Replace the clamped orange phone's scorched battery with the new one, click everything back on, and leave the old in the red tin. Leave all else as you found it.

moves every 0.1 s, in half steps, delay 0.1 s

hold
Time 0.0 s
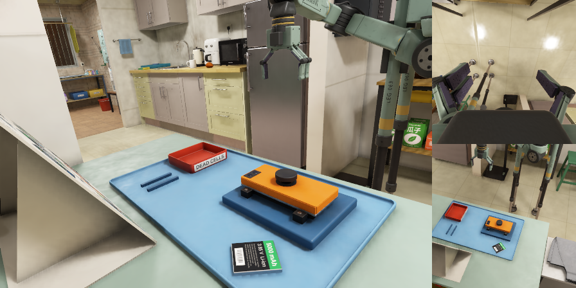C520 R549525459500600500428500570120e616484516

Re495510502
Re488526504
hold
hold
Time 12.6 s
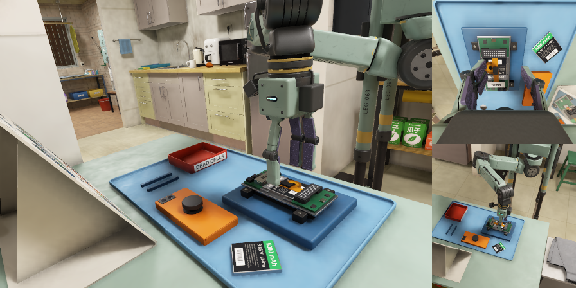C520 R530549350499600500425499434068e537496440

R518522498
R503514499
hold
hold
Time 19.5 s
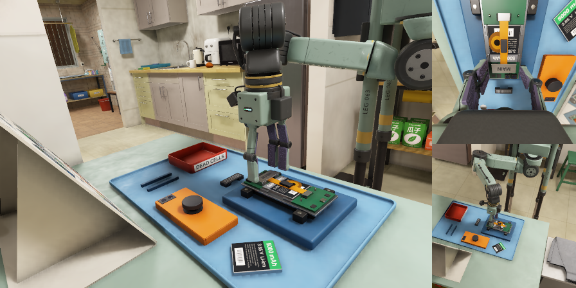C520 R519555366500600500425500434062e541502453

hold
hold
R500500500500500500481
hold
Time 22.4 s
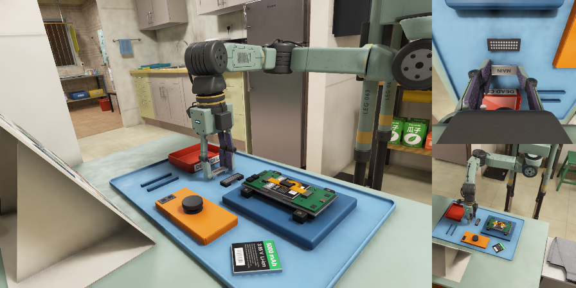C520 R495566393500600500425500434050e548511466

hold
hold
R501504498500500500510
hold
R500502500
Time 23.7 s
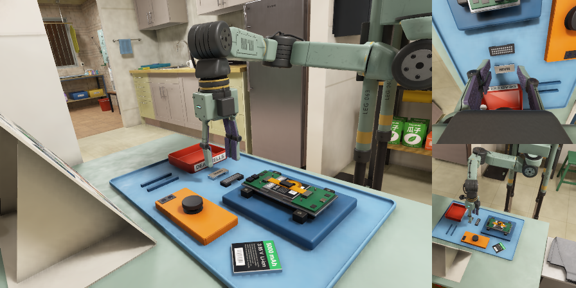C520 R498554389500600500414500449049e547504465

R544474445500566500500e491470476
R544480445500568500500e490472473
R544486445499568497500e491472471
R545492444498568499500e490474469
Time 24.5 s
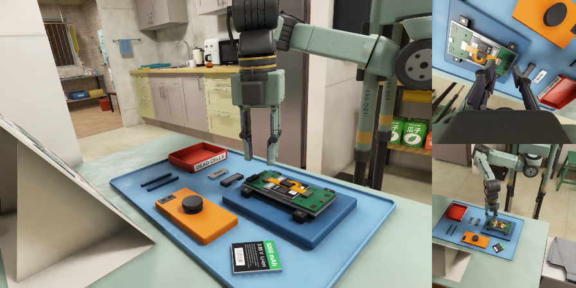C520 R519547364499600500413499550033e543489450

R533520461498550499500e491490471
R522524472498534499500e492498480
R511522487498516499500e496502492
R503516497e498506499
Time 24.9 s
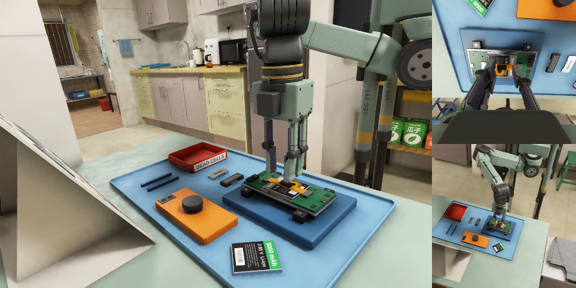C520 R525550357500600500432500573033e542488446

hold
hold
hold
R500506500
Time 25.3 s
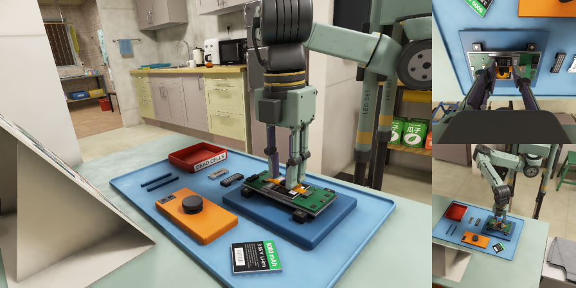C520 R526552356500600500434500575033e541488446

R498514499
R500516500
R500514500
hold
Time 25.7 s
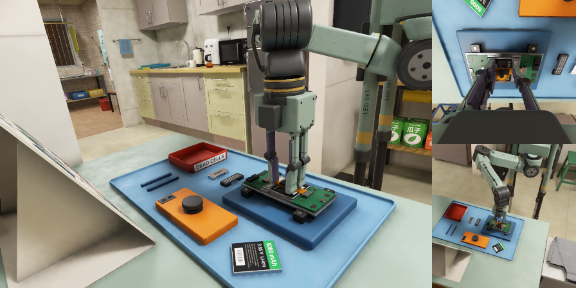C520 R526555356500600500434500575033e541490446

R500504500
R500502500500500500490
R500502500500500500490
R500502500500500500490
R500502500500500500485
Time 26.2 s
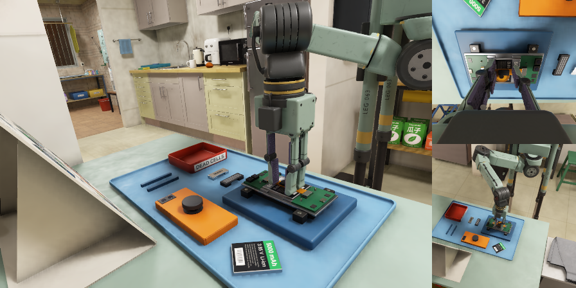C520 R525556356500600500434500575026e541490446

hold
hold
hold
R500502500500500500490
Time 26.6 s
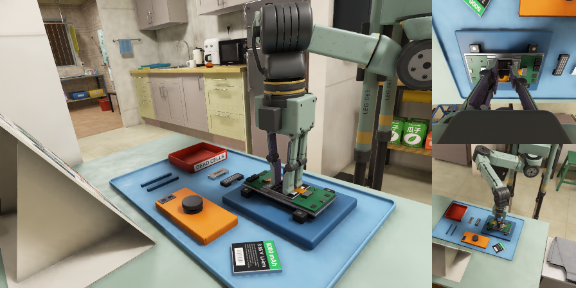C520 R526556356500600500434500575022e541490445

hold
hold
hold
hold
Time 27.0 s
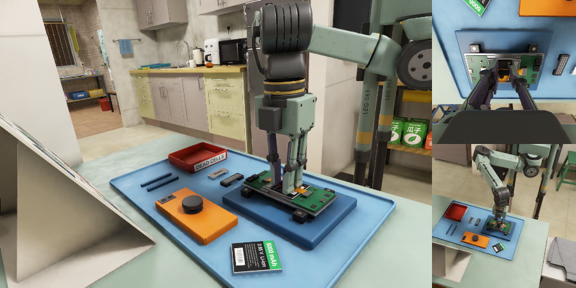C520 R526556356500600500434500575022e541490446

R500494500
R499482502
R499464504
R498454512
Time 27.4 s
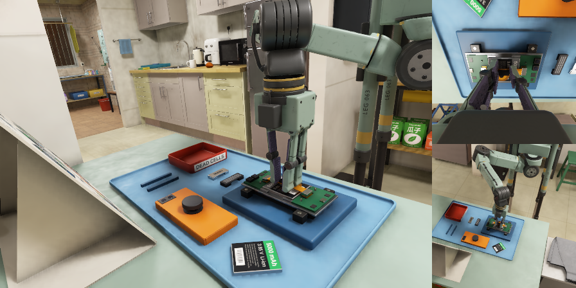C520 R525552357500600500434500575022e541489446

R489462538e520482528
R478472571e532488555
R472486594e538502573
R468500605e543514578
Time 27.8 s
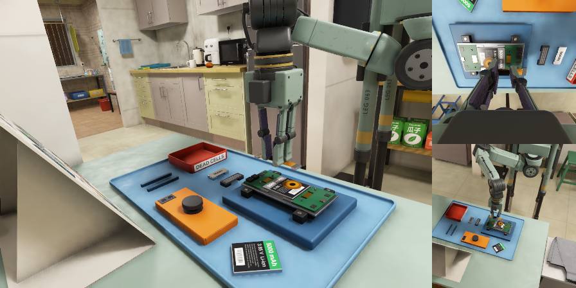C520 R521546370500600499434500575022e548487457

R466514605e542522574
R467526601e542524568
R471544596e539532560
R475558584e534534550
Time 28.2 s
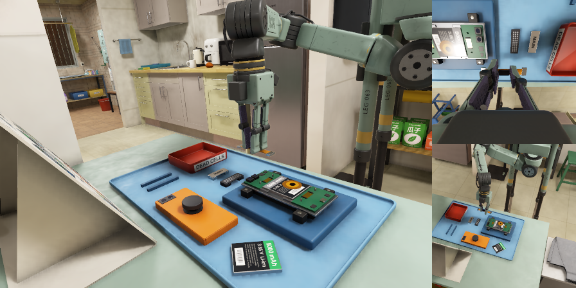C520 R515550390500600499434501575022e555491469

R483566555e520534532
R491562526e507530517
R497546508e500520506
R499528502
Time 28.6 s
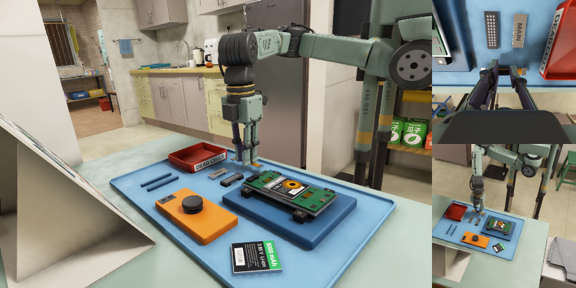C520 R512564400500600500434500575022e559499477

hold
hold
hold
R500500500500500500510
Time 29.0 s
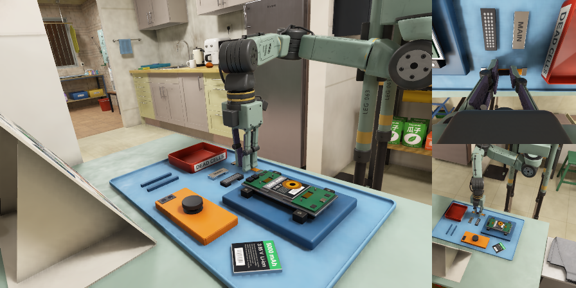C520 R512565400500600500434500575022e559500477

hold
hold
hold
R500494500
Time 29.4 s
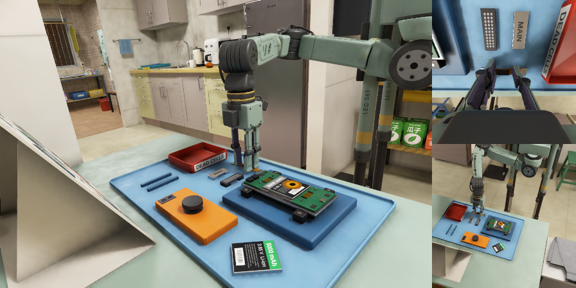C520 R512565400500600500434500575032e559500477

R501480498
R504462489500512500534
R509444474499530502500
R514440458497546503500e495452477
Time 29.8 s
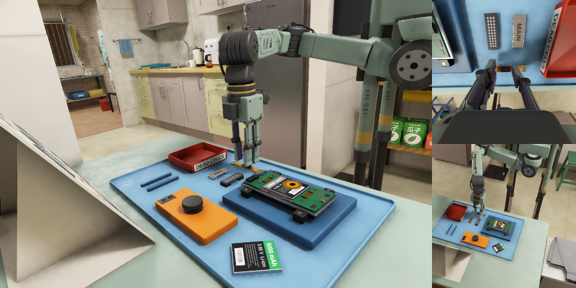C520 R512559398500600500438500579033e559498477

R519450445496558505500
R518466441499562504500
R519478439499566504500e471488462
R519484439498566506500e469498462
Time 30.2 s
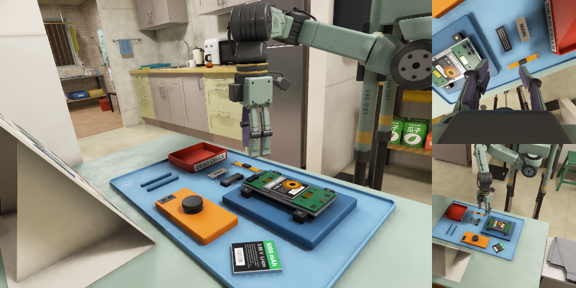C520 R517549385495600499483500599066e555488469

R522488438500568506500e462510457
R521494440501566504500
R519498439501566504500
R519502439502568505500e464496439
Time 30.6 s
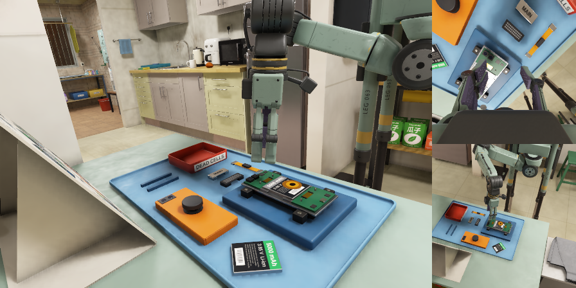C520 R521547372492600503533500595066e548486458

R520506441502566505500e463506436
R519514445501560504500e472496440
R516520455501550504500
R510522470501534503500
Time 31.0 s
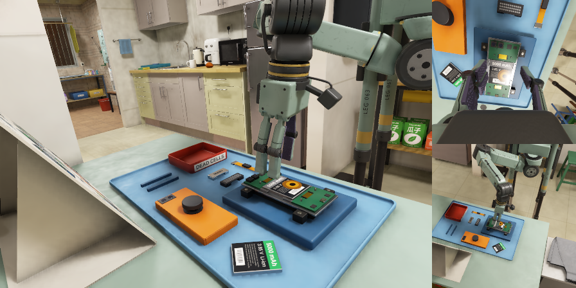C520 R525550361491599509567500574066e543486447

R505522487
R501516498500504500500
hold
hold
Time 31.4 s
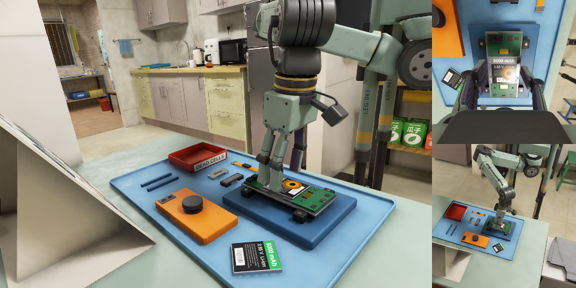C520 R526553359491599510575500566066e540487442

hold
R500508500
R501516498
R501518498
R500514500
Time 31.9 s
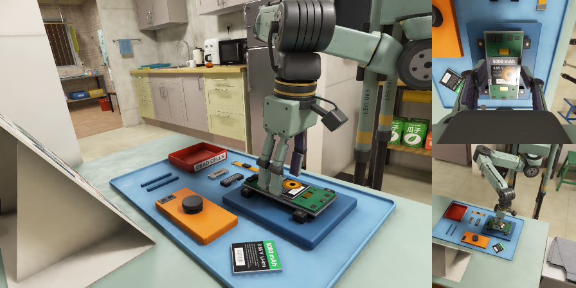C520 R526556358491599510575500566066e540488442

R499508502
hold
hold
R500500500500500500488
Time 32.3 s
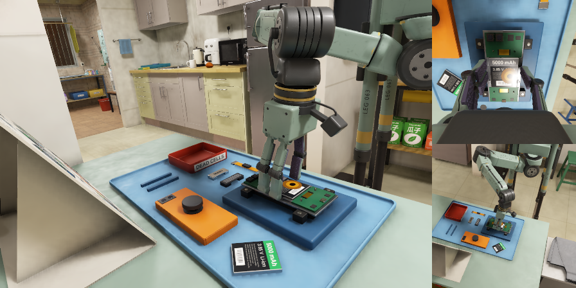C520 R526557358491599510575500566066e540489442

hold
hold
R502500501
hold
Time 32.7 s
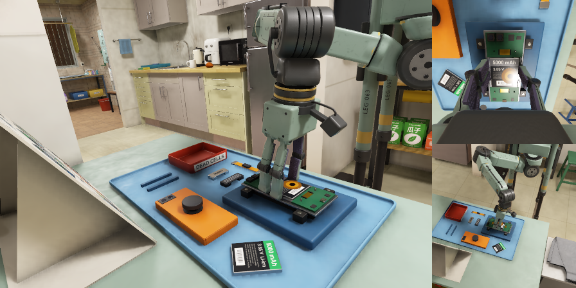C520 R526557358491599510575500566058e540489442

hold
R502500501500500500506
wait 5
R502490501
R501478503
R499458504e511478506
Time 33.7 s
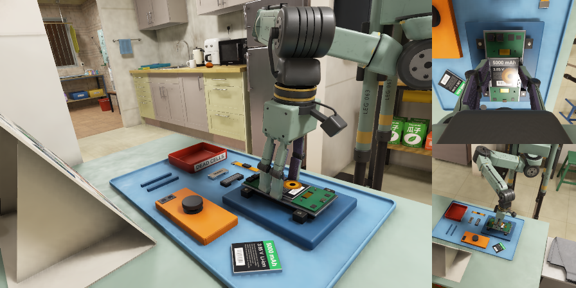C520 R526557358491599510575500566056e540489442

R492452510500500500506e514474509
R474460533e518484527
R454472560e522498548
R440482581e525506562
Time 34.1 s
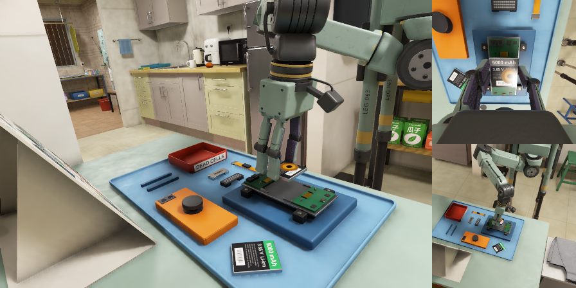C520 R522547363491599510575500566056e544485448

R433488589e527510562
R433494591e529510557
R433498591e527512550
R433502591e523514544
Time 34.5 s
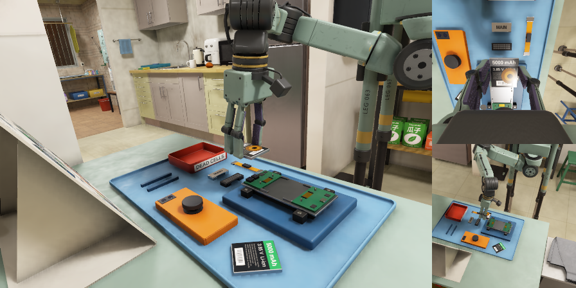C520 R508545383491599509575500566056e550487461

R433504591e520516539
R433508591e520516534
R430512592e515520529
R431518590e513518524
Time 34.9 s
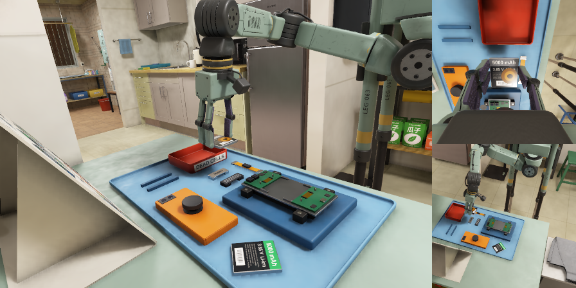C520 R493546402492599510575500566056e554491468

R436526588e507520517
R449532569e504524514
R464538549e499522508
R481532525
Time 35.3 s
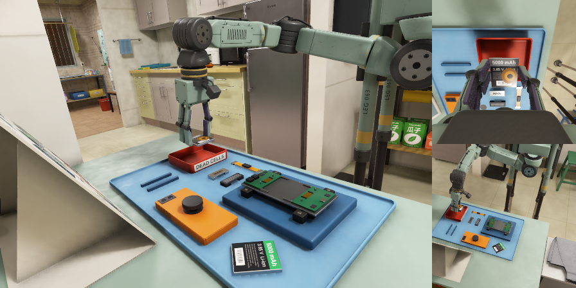C520 R480552419492599510575500566056e554496471

R494520506
R501510498
hold
hold
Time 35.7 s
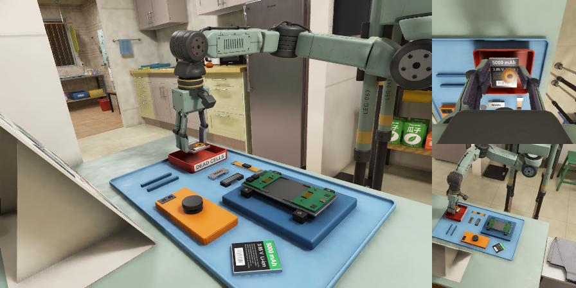C520 R479557421491599510575500566056e554498472

hold
R505504491
R510510484
R506526487
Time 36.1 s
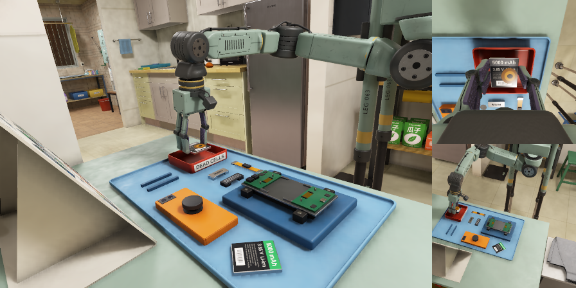C520 R479557420491599510575500566056e554498472

R505540493
R503538499
R500526500
R500512500
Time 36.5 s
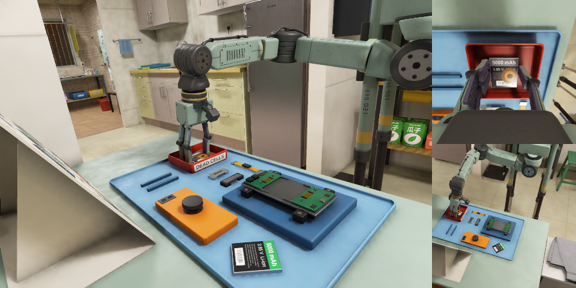C520 R480565419491599510575500566057e554502472

hold
hold
R500500500500500500500
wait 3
R500500500500500500510
R500500500500500500507
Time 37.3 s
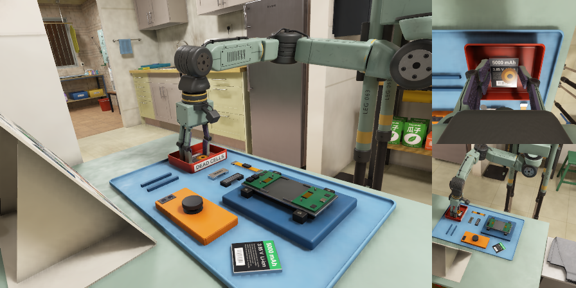C520 R480565419491599510575501566056e554502472

hold
hold
R500496500
R500484500
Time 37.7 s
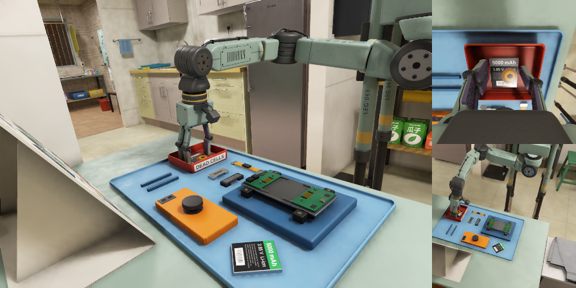C520 R480565419491599510575501566064e554502472

R501468498
R501450498
R505442487501498498506
R511454457500490500500e490472480
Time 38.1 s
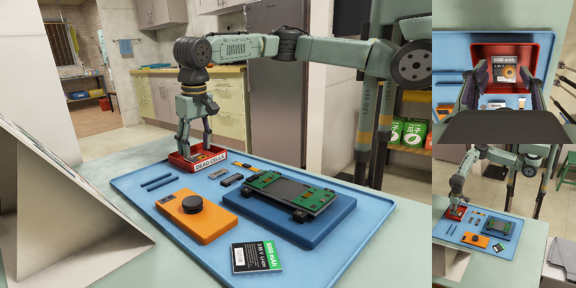C520 R480557418491599510575501566064e554498471

R519472428500480500500e484478473
R525482403500474500500e474488464
R530486390500472500500e469492455
R530492388500470500500e465494448
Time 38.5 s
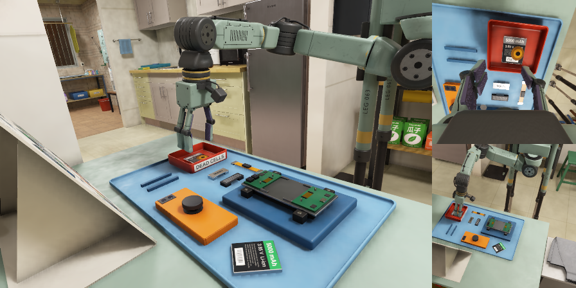C520 R484551404490599508566501575070e551495466

R531496386500470500500e465496443
R530498388500470500500e466498440
R530498388500470500500e467498436
R530500388498470499500e467498429
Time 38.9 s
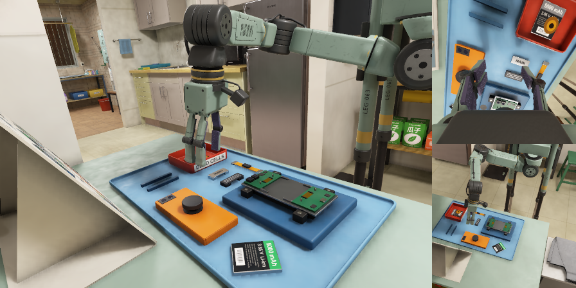C520 R492549377488599506545500589070e542494450

R530502388498470499500
R531504386498470499500
R530506388500470500500
R530510390500470500500e479504414
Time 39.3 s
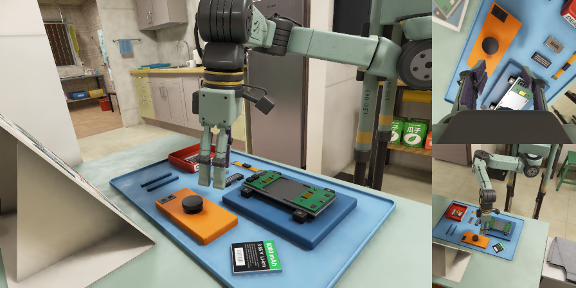C520 R498550353487599503525500597070e535495434

R531514392500470500500e485502416
R528518402497474501500
R521528421497480501500
R511542455500488500500
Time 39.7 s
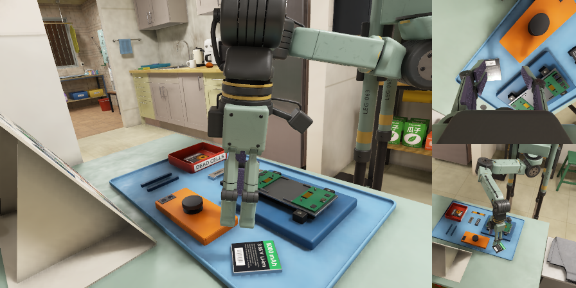C520 R505553330487599500504500600070e533497417

R504544482
R501534498
R502520501
R499508502
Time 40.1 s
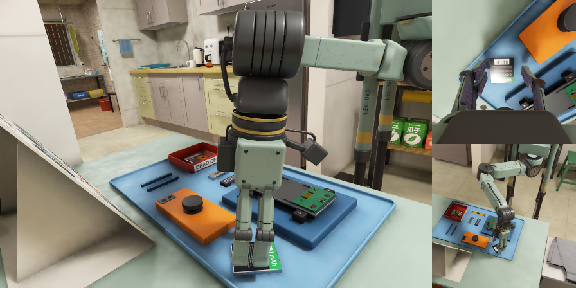C520 R506562327487599500501500600070e532502415

hold
hold
hold
R502508494500498500500
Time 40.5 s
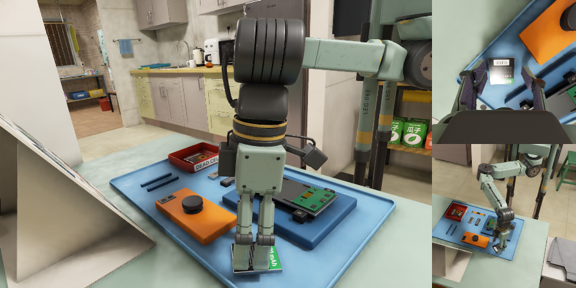C520 R506562327487599500501500600070e532502415

R501516490500496500500e500502494
R501520492
R501516498
hold
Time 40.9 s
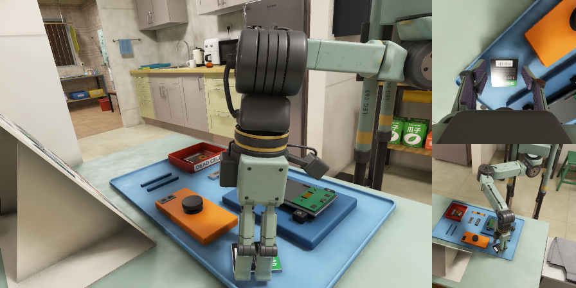C520 R506566325487599500499500600070e531503414

R500504500
hold
R500500500500500500484
hold
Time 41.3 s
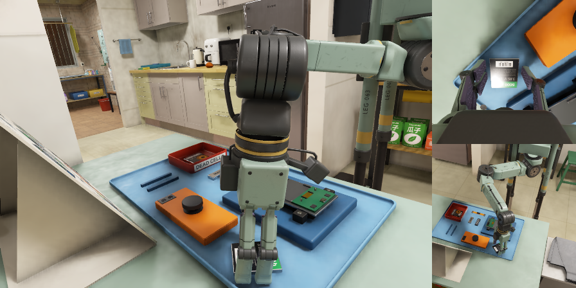C520 R506566325487599500499500600070e531503414

hold
hold
hold
hold
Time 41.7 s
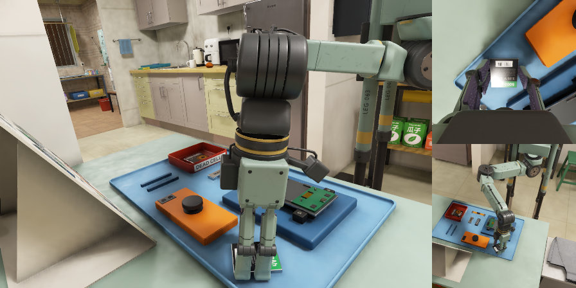C520 R506566325487599500499500600057e531503414

R500502500500500500496
hold
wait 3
R499490502
R501476503500496500500
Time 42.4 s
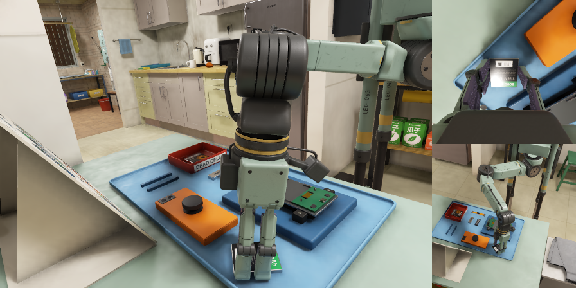C520 R506566325487599500499500600056e531503414

R506454508499484502500
R512442515499468502500e507472530
R516446522498450499500e507476541
R521460526498440499500e506490549
